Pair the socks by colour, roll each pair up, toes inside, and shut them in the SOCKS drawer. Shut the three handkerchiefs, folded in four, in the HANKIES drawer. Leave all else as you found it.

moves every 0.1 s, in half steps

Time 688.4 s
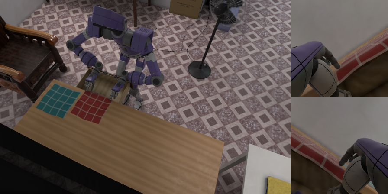C559 R390847478473570434474429435036t515511625i515582626m507544575r490540566e352804567 L442847457472570435528571565036t515489624i515418625m507457574r490460566e534817485

R496500495 L498500495
R493500490 L495498489
R492500482 L492498482
R490500478 L490500478
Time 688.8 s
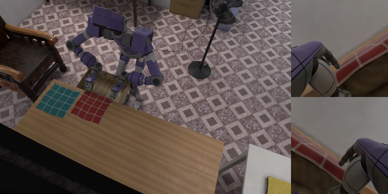C559 R389847476473570434474429435036t515511625i515582626m507544575r490540566e352804566 L441847455472571435528571565036t515489624i515418625m507457574r490460566e534817484

R488498477 L489498476e489494485
R488498477 L489496476
R489498481 L491498480
R494500485 L494500485
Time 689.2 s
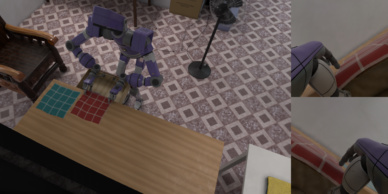C559 R386847471473570434473429435036t515511625i515582626m507544575r490540566e351803564 L438847450472570435528571565036t515489624i515418625m507457574r490460566e532816481

R497500493
R499500498500502500500
hold
L502500499
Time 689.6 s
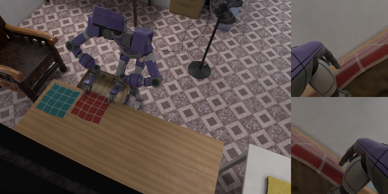C559 R386847470473571434473429435036t515511625i515582626m507544575r490540566e352803564 L438847449472570435528571565036t515489624i515418625m507457574r490460566e531816481

Rt500505500i500497500 Lt500496500i500503500
R502496504498500501500t500510500i500492500 L502498504498500501500t500491500i500508500
R503494507496498502500t500513500i500488500 L503494507496500502500t500488500i500512500
R504494509495498502500t500502500i500498500 L503494507495498504500t500499500i500502500
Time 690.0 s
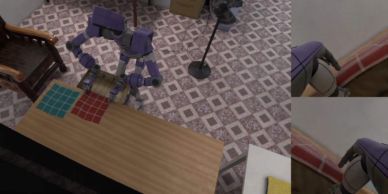C559 R386846471473569433474428436024t515520625i515574626m507544575r490540566e352803564 L438846450472570434528572564024t515481624i515426626m507457574r490460566e532816482

R503494507495500502500t501506499i501494499m500500498r500500499 L503494507495498502500t501495499i501505499m500500499r500500499
R503494507495500502500t501509498i501492498m500500497r500500497 L503494507495500502500t500498500i500504500m499500500r500500501
R503496507496500502500t501510498i501491498m500500497 L503494507r500500501
R503494507496500502500t499499501i499501501m500500502r500500502 L503494507496500502500t500498500m500500501
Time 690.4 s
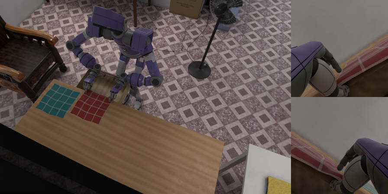C559 R387845472472567431475425438011t516528623i516566624m507544572r490540563e352804565 L439845451471567432526575561019t515478624i515430626m506457574r490460567e532817483

R503494507495500502500t499498501i499502501m500500502r500500503e499498498 L503494507495500502500t500499500i500502499r500500499
Rt500503500i500496500m499500500r500501500 Lt500494499i500507498m500500499r500500498
Rt500499500i499500500m500500501r499500500 Lt500501500i499500500m500499500r500500499
Ri500501500m500500501 Lt500498500i500503500
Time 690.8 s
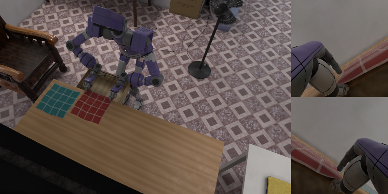C559 R387844473471565429476424440011t516528624i515566625m506543573r490541565e352803565 L440844452470565430525576560014t515474624i515434624m506457573r490460565e533817483

Rr500500501 Lt500493499i501507499m500500497r500500498
Lt500501500i501500500m500500501r500500501
Lt500502501i500496501
Li499494501m500500502
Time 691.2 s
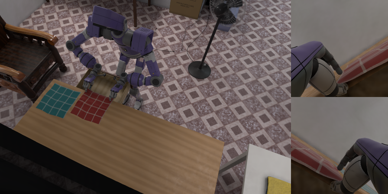C559 R387844473471565429476424440015t515525624i515568625m506543574r490540566e352803565 L440844452470565430525576560013t515474624i516434625m506457574r490460566e533817483

hold
Rt500501500i500501500 Lt500499500i499500500
R501498502t500505500i500497500 L501500502t500494500i500505500
R502498505 L502498504
R503498507t500504500 L502498505t500495500i500505500
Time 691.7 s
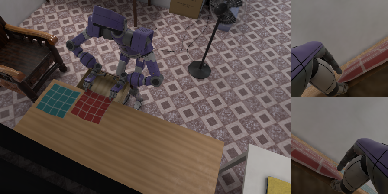C559 R388844474471565429476424440011t515529624i516566625m506543574r490540566e352803565 L440844453470565430525576560009t515471624i515435625m506457574r490460566e533817483

R502498505t500504500i500497500 L504498505t500496500i500505500
R502498505i500497500 L504498505t500496500i501505500
R502498505t500504500i500496500 L502498505498500501500t500496500i501505500
R502498505t500504500i500496500 L501498506t500495500i501505500
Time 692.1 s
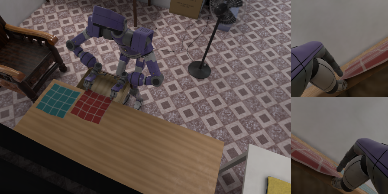C559 R388843475471565429476424440005t515533624i516563625m506543574r490540566e352803566 L440843454470564430525577559002t515466625i516441626m506457574r490460566e534817484

R503498507t500504500i500496500 L502498505t500495500i500505500
Rt499504500i500496500 L502498505t499495500i500505500
Rt499504500i500496500 Lt500495500i501505500
Rt500504500i501496500 Lt500495500i501506499
